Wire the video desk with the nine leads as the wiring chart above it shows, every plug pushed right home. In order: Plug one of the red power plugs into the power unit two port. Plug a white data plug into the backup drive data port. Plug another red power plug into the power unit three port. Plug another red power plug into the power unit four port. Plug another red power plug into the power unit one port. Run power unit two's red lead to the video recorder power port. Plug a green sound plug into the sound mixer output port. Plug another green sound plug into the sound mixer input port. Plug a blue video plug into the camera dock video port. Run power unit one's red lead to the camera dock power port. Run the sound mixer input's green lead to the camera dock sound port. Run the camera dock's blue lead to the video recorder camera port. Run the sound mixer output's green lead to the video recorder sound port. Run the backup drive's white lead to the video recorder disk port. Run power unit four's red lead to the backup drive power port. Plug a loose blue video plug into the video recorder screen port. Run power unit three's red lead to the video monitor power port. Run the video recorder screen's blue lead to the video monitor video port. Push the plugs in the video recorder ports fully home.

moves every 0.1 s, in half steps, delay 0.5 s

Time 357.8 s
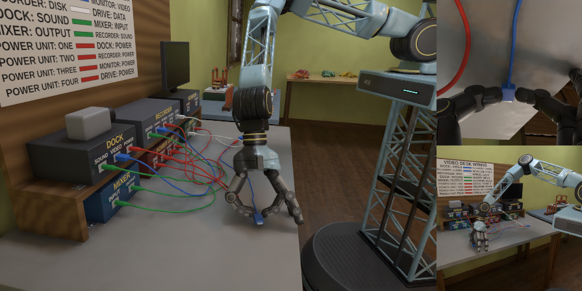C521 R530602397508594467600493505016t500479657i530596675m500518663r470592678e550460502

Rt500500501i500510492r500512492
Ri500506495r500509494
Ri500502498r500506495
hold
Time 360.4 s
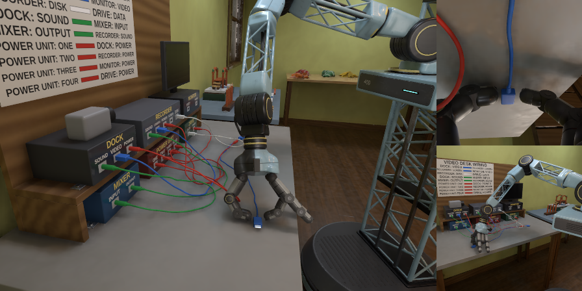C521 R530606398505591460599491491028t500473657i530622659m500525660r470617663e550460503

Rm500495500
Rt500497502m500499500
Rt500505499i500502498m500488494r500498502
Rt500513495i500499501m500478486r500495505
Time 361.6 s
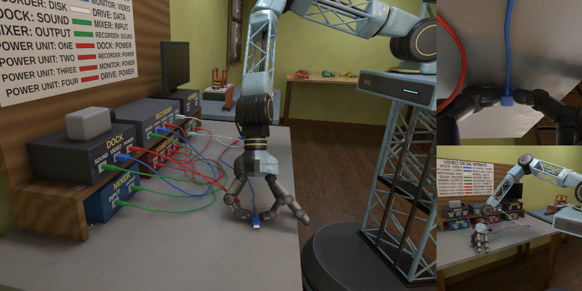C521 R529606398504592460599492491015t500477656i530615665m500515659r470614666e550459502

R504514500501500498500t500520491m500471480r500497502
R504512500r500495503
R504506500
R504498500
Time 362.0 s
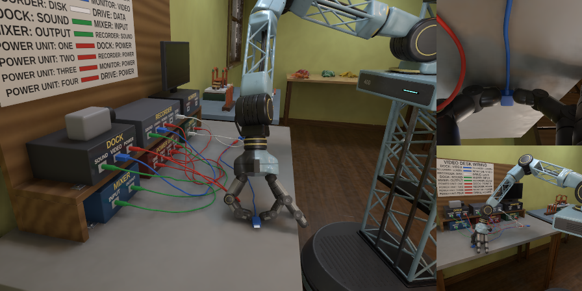C521 R529606398504592460599491491014t500477656i530614666m500515660r470608670e550460503

R502486501
R500472500t500520490m500469479r500498501
R502458501t500517491i500497502m500472482r500497501
R502452501t500514493i500496502m500477486r500495503
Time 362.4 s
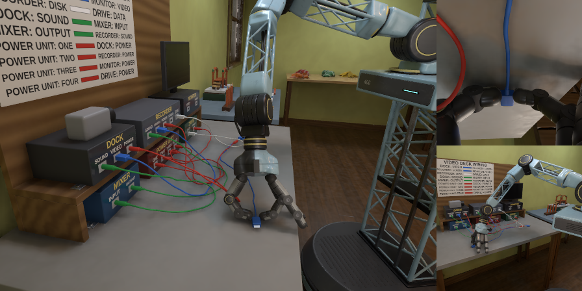C521 R530606398505592461599491491014t500478656i530613667m500515660r470604672e550460502

R500466500t500510495m500482490r500494503
Rt500510496m500483491r500496502
R500500500i500496502r500500499
Rr500501499
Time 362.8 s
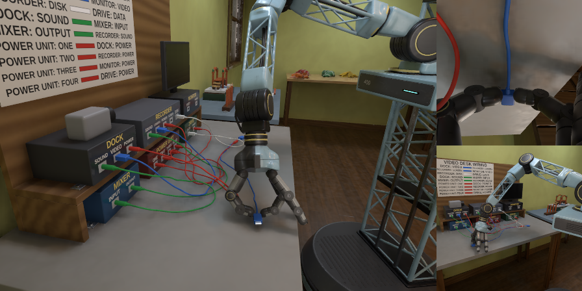C521 R530602398505592461599491491014t500479657i530608670m500516661r470602673e550458503

Ri500496502r500499500
hold
Rt500510495i500497501r500497501
R506498501
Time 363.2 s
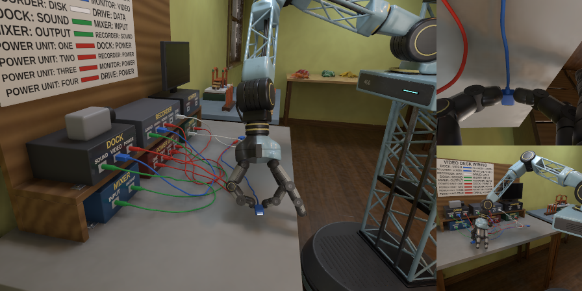C521 R530596398505592461599491491014t500479658i530604672m500516661r470596676e552454505

R521496507i500497501r500499500
R539492513i500497501
R555488517
R558488524
R545490530
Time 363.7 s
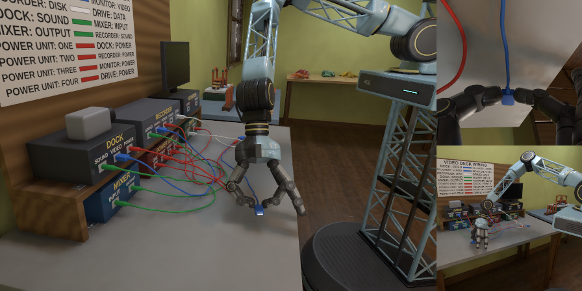C521 R530596398505592460599490491014t500479658i530598675m500516661r470595676e552454506

R534492542503502499500
R532492562507512500500
R532490581513524498500
R522488586515530497500t500511494m500481489
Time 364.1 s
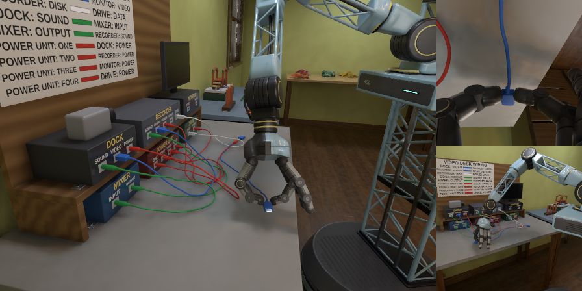C521 R539594401505592460599491491014t500479658i530595676m500516661r470594676e555445504

R509488588515534497500t500513493m500478487
R501488591515536497500t500515491m500475484
R502484593513536498500t500517490m500472481
R502478602510538499500t500519489m500469479
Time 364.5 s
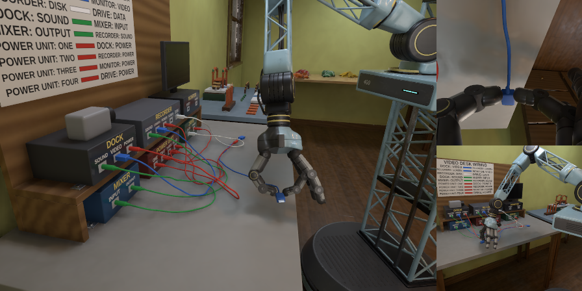C521 R545593410503592462599491487014t500479658i530595676m500516661r470594676e560437503

R500474608507538500500t500520488m500468477
R493472604504538500500
R480472599503538502500
R466472591503538502500
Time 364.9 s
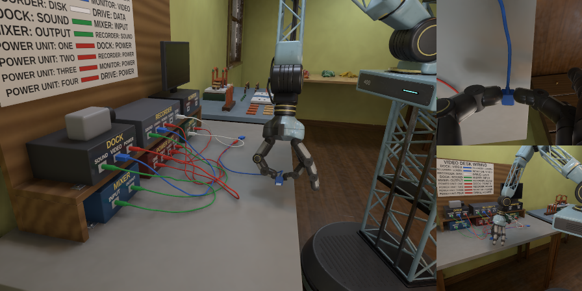C521 R548590431496596473591492459014t500479658i530595676m500516661r470594676e572417494

R452472583502538504500
R439474575501538503500
R427474564500538504500
R417476556501538505500
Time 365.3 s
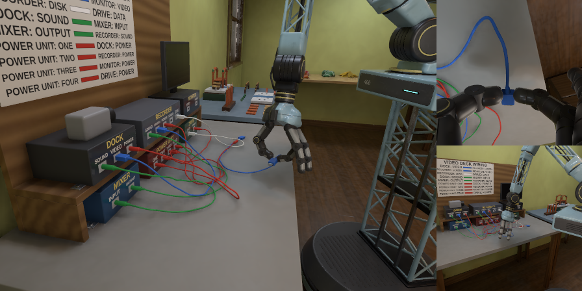C521 R548584453489597478576494435013t500479658i530595676m500516661r470594676e581407497

R411476551501538505500
R406478548501540505500
R402480547500538507500
R400480542502538508500
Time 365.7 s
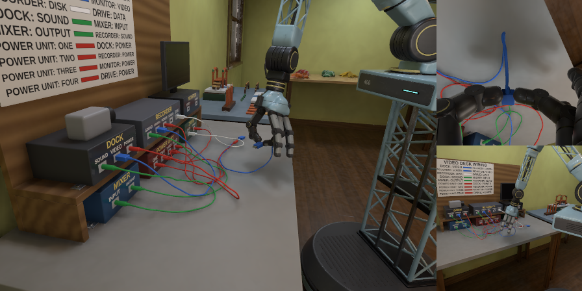C521 R537579470481597483554496416013t500479658i530595676m500516661r470594676e585404506

R398482538502536508500
R395484535504536509500
R393488534504536509500
R394490529503534511500
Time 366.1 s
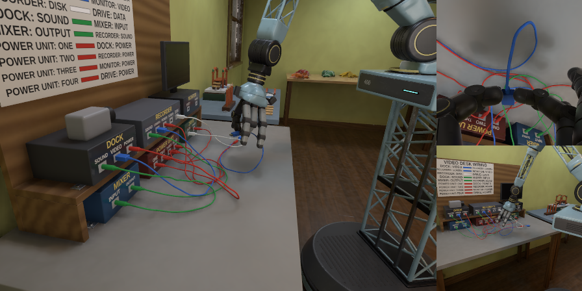C521 R520574480475596489532498405013t500479658i530595676m500516661r470594676e585404507

R399496528503528511500
R416502521505516507500
R438506511
R469504505501500503500
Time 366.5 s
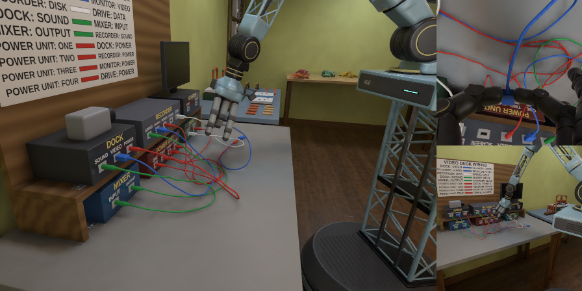C521 R495570490467594499502500400013t500479658i530595676m500516661r470594676e580409501

Rt500518490i500498501m500470480r500499501
Rt500515492m500475484r500498501
Rt500512494i500496502m500479488r500496502
Rt500510495i500498501m500483490r500498501
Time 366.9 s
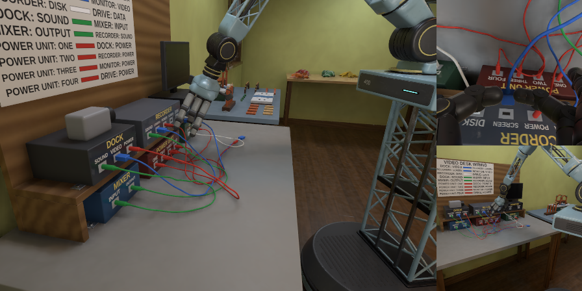C521 R476570496463593507485502401013t500479658i530595676m500516661r470594676e573416497

Rr500501500
Ri500501499r500502499
R498500499
R487500502
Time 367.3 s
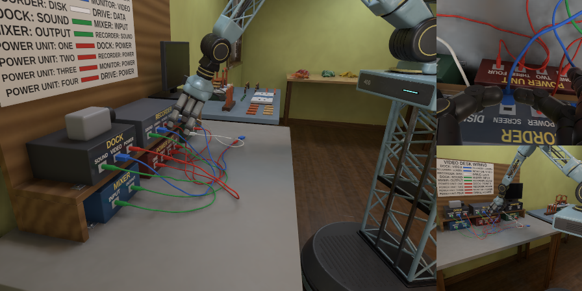C521 R474570496462592507485501401014t500479658i530594677m500516661r470594677e573416497

R475498507503500499500
R475498507i500502500r500501499
R482500503
R486498504500496500500
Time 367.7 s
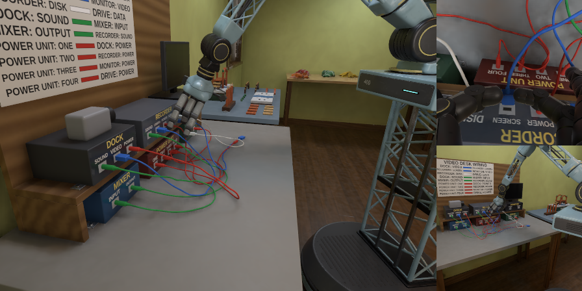C521 R473570496462592507485501401014t500479658i530592677m500516661r470593677e573416497

R481498505500494500500
R480500502499494502500t500512494m500480488
R481502496499496502500t500514493m500476486
R485502494t500515492m500474483
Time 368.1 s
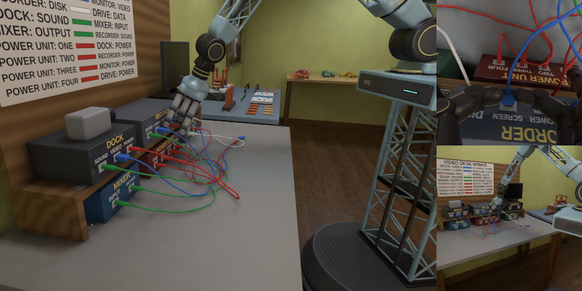C521 R469570497463592508485503401014t500479658i530595677m500516661r470594676e571419498

Rt500517491m500471481
Rt500519489m500469478
Rm500468477
hold
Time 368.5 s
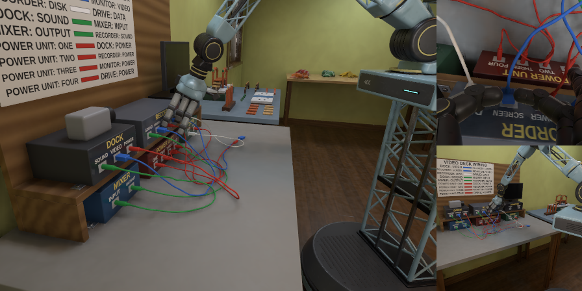C521 R468570498462592507489503401014t500479658i530595677m500516661r470594676e570420501

Rt500514493m500476485
R494500499t500504498m500492496
R497500501t500499500m500499500
Rm500501500
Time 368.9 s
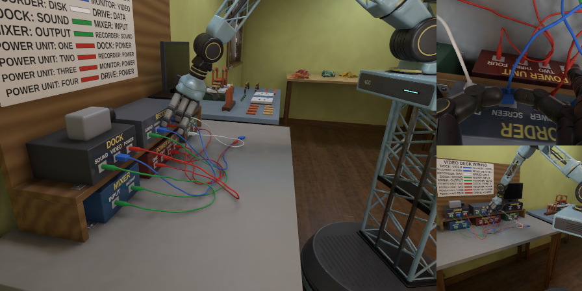C521 R467570497462592507489502401014t500479657i530595677m500516661r470594676e570420500

Rt500499500
Rt500499500m500500499
Rt500496500i500504498m500503499r500504498
Rt500494501i500513493m500507499r500512495
Rt500494501i500520488m500507499r500525486
Ri500520487m500503499r500520488
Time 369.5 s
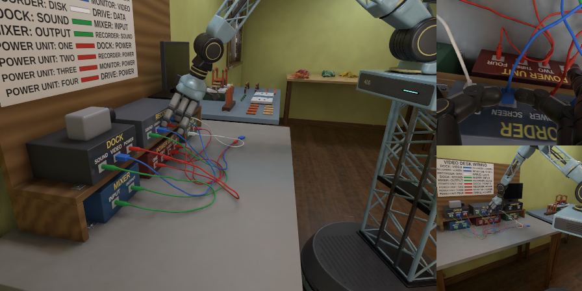C521 R467570497462592506489502401017t500478657i530595677m500518662r470594676e570420501

R500500496t500497500i500515489r500529478
Ri500510492m500499500r500530477
Rt500498501i500506495r500531475
R500498488i500504496m500498500r500528477
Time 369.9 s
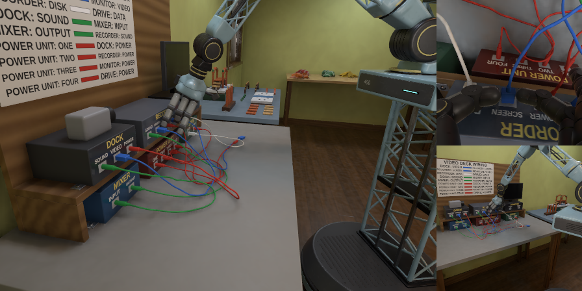C521 R467570497462592506490502401023t500475657i530599674m500521661r470598675e570420501

R502502485496498502500r500530475
R507506483492500507500m500497499r500531473
R513510482490504510500t500499501i500502499r500533470
R515512478490504510500m500496499r500535467
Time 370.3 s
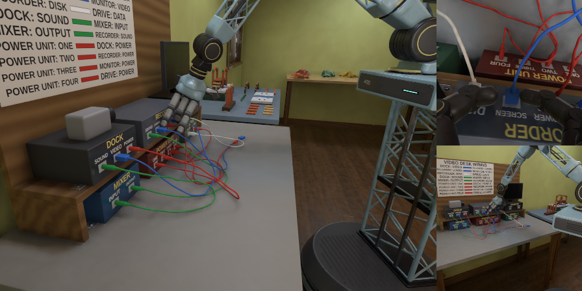C521 R467570499463592508488503401030t500472657i530621660m500525661r470606670e570420500

R510510478491500508500t500503501m500498499r500522481
R502506480494496506500t500507501r500516487
Rt500511500m500501500r500501499
R497502501t500501499m500496499r500497503
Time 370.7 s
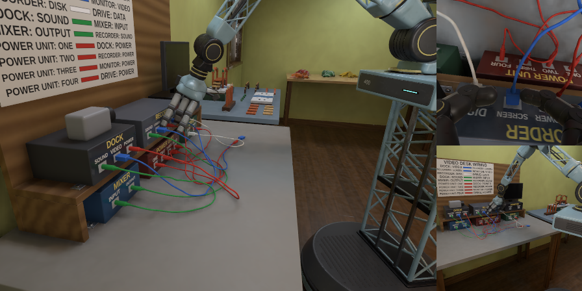C521 R468571499461592507485501401030t500472657i530624657m500525661r470608669e571419498

Rt500504496i500497503m500486494r500495504
R498498503t500510493i500493506m500475487r500493506
R496498502t500516491i500491508m500472483r500493506
R496500502t500515493i500492506m500480489r500492506
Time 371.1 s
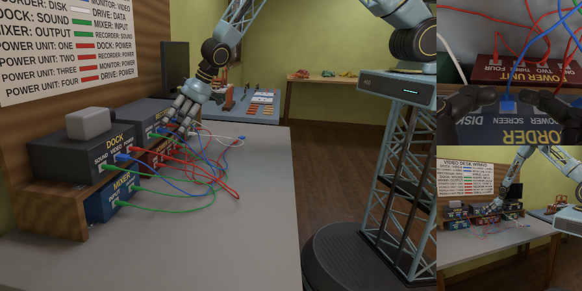C521 R470572496456590504483496401024t500475658i530625657m500523660r470627655e571419496

R493500500t500515493i500492506m500482491r500492506
R491500495t500512496i500492506m500487496r500492506
R487500495t500509497i500492505m500491498r500492505
R483500497t500507498i500492505m500494499r500492505
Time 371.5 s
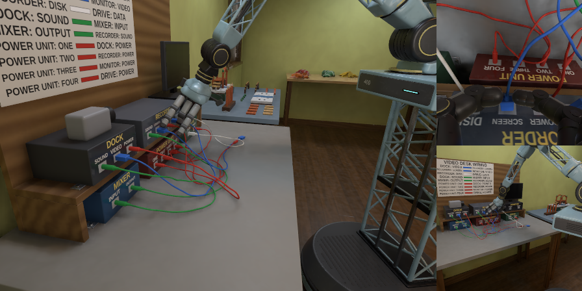C521 R469572497456590504484496401005t500481655i530622659m500510654r470621660e571419497

R479500500t500505500i500493505m500497501r500492505
R477500501t500503500i500492505m500500502r500492505
Rt500502501i500495503m500501503r500492505
R476502502t500501501i500502499m500502503r500492505
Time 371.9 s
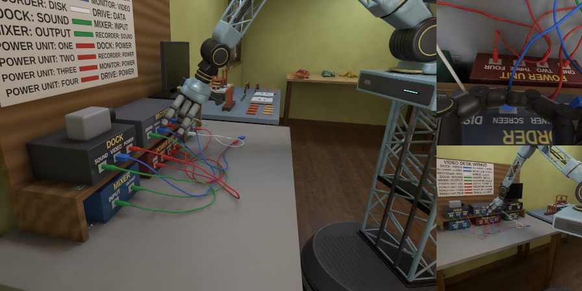C521 R469572497456590503484496401000t500486655i530613667m500504653r470614666e571419498

R483504502i500506496m500503504r500495503
R496506500t500498502i500510493m500507505r500504497
R501506498t500495502i500515489m500512505r500511492
R501506498t500494502i500516488m500513505
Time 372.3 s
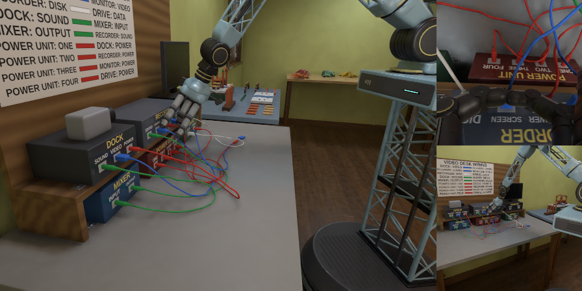C521 R469571496456590503484496401000t500486655i530604673m500504655r470608670e571419498

Rt500494501i500514489m500513504r500511492
Rt500495501i500508492m500505501r500510492
Ri500507493r500507494
Rt500497502i500505496m500499500
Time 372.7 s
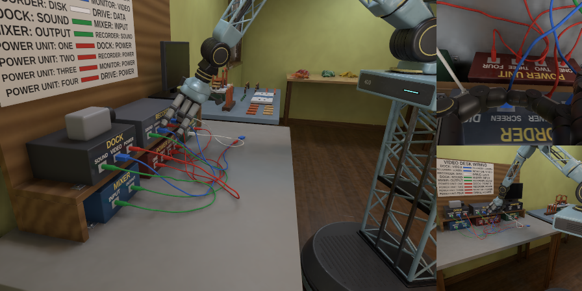C521 R469571496456590503484495401000t500485656i530607671m500507656r470609669e571418497

Rr500501499
R502502501i500503497
R505506503
R504508505t500504500m500497500
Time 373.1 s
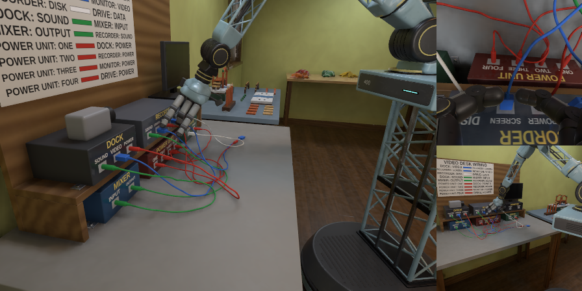C521 R469572496456590503484496401017t500480657i530621660m500519660r470623659e571419497

Rt500503498i500499501m500497498r500499501
R499500502t500509495i500495505m500487493r500495505
R497500501t500503500i500500501m500498501r500501500
R496500500t500502499i500499500m500497499r500499500
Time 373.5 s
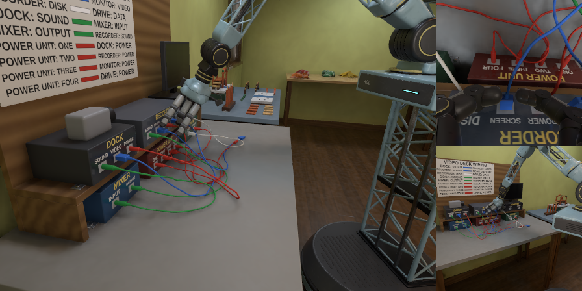C521 R469572496456590504484496401018t500477659i530625657m500519660r470625657e571419497

R495500501t500508497i500498502m500489495r500498502
R495498501t500500501i500503497m500503502r500502498
R492496502r500500499
R487494502t500498502i500506494m500506504r500505495
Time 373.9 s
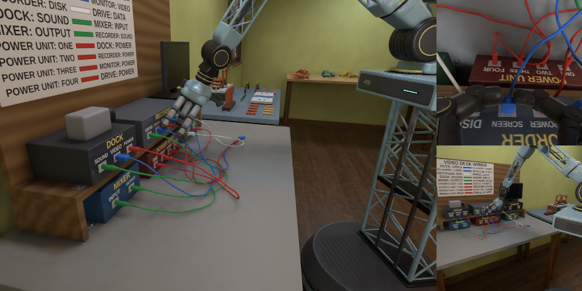C521 R470573496456590504484496401009t500481657i530624658m500514658r470624658e571419497

R486496501i500507493m500504502
R483496502t500498502i500508492r500506495
R478496501i500506493m500501500r500503497
R477496503t500498503i500505494m500499500r500505496
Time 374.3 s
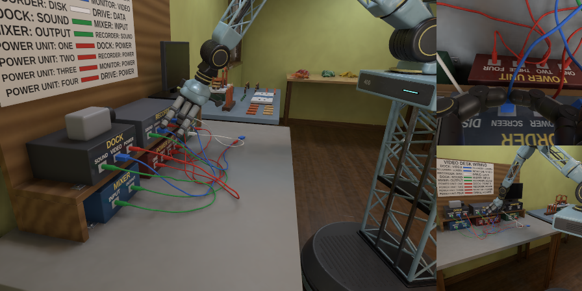C521 R469573496456590503484496401004t500484657i530621660m500511658r470621660e570419498

Ri500504494m500498499
R486496501500500500500t500493503i500505494m500503499
R499498497t500492504i500505493r500502498
R506498497t500491504i500505493
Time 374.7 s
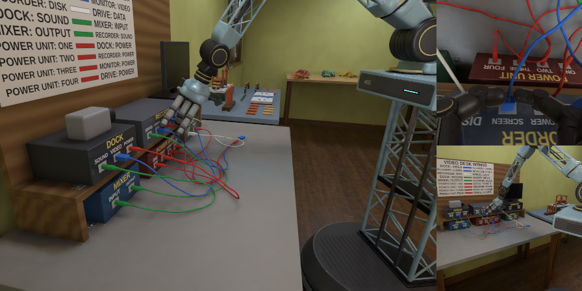C521 R468572497456590504484496401009t500484656i530624657m500516661r470622659e570420498

Ri500506492m500501500
Ri500506492r500503497
Ri500502498
Rt500499500i500500499
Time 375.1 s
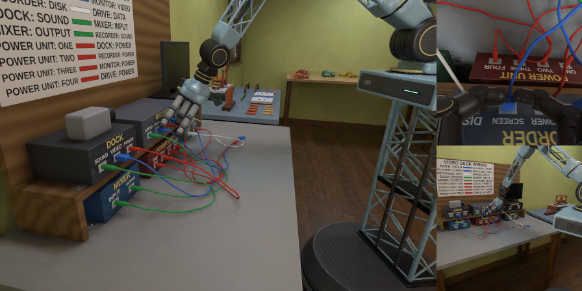C521 R468572496456590504483496401011t500483657i530624658m500517660r470624658e571419496

Ri500499500
Rt500500499i500501499
hold
Rt500501499i500503497
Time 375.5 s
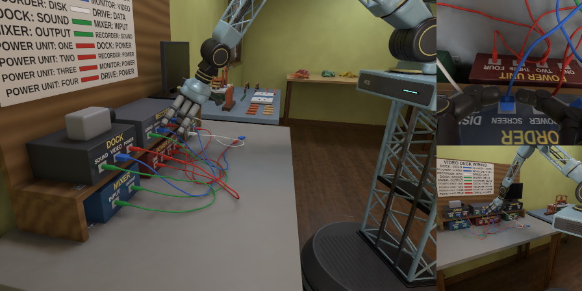C521 R469572496456590504483497401019t500477660i530625656m500519660r470622659e571419496

R502500501i500505496
R508488498t500501500
R516472496t500499500m500502500
R532454497501508498500i500503497
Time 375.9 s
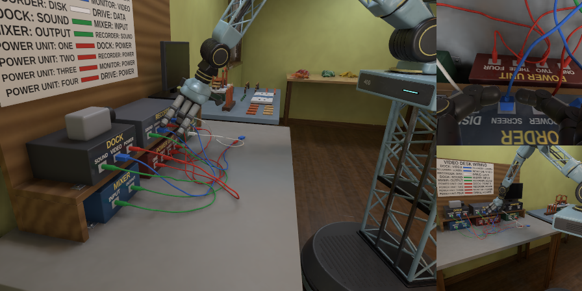C521 R469572496456590504483497401018t500477659i530621660m500519660r470622659e571419496

R547448502502520497500t500500499
R553460507503532495500
R555482517502538492500i500503497
R554502526500540491500
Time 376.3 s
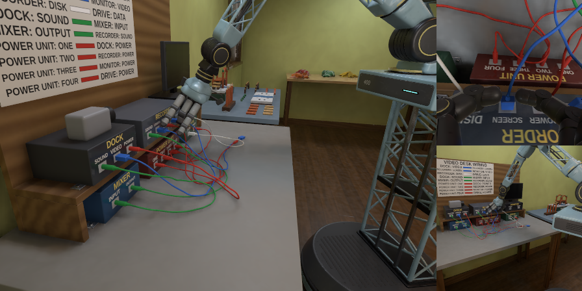C521 R470571496456590504483496401018t500478658i530623659m500519660r470622659e572418497

R553510532502540492500
R556516534502538492500
R557520533500538491500
R563524538500540491500
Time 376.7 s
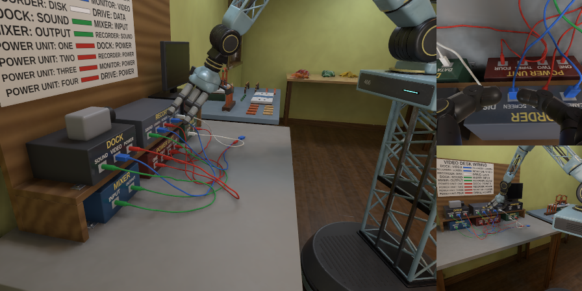C521 R480562497460591512468498405020t500477658i530622659m500521660r470622659e580409489

R566522542500540493500
R571524541500540493500
R574522544498538492500
R577524546498538492500
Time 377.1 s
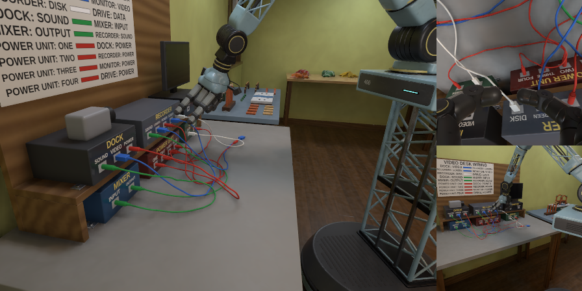C521 R493564505471593523439500420020t500478657i530622659m500521660r470622659e583408478

R581520548498538492500
R583520545498538492500
R580518546497540494500
R575516545497540494500
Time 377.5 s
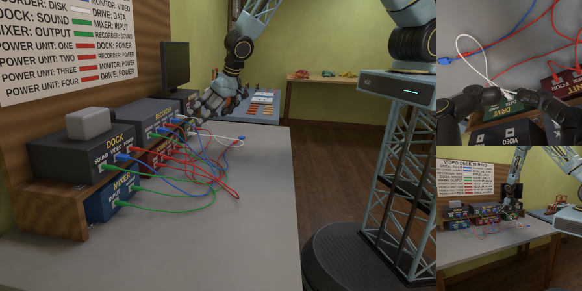C521 R508569514483594528419503441020t500478657i530622659m500521660r470622659e583408475

R572514543495538493500
R567514540494538494500
R562512537494538494500
R558514535494538494500
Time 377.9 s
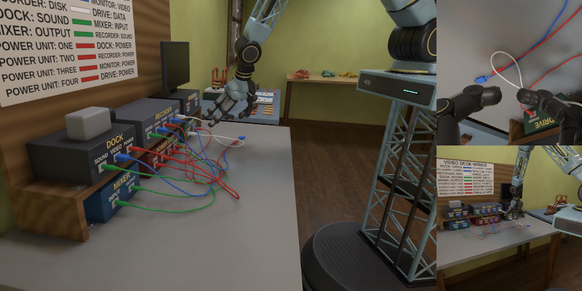C521 R526573523495595529406506466020t500478657i530622659m500521660r470622659e583408477

R555514533494540494500
R551518531493540496500
R549522528493538496500
R544530523494538499500
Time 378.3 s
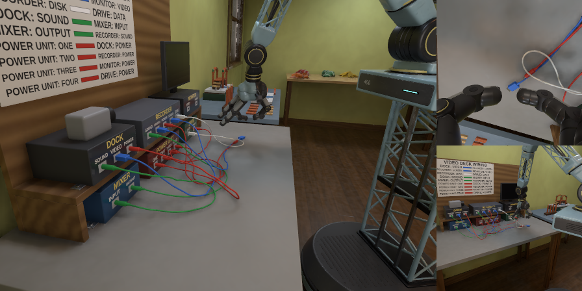C521 R541576532507596525401509494020t500478657i530622659m500521660r470622659e582407484

R537538516494538499500
R524546507494530499500
R510552494497520498500
R502536492498512499500
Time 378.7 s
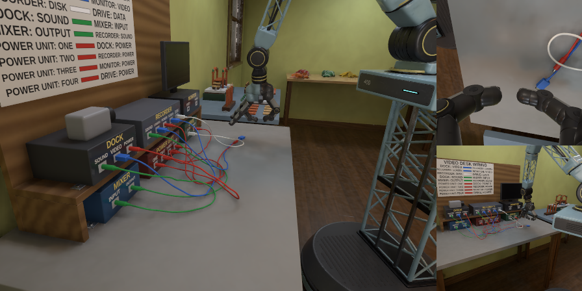C521 R552580538516597518403512522020t500478657i530622659m500521660r470622659e580409493

R500514496
hold
R502500501
hold
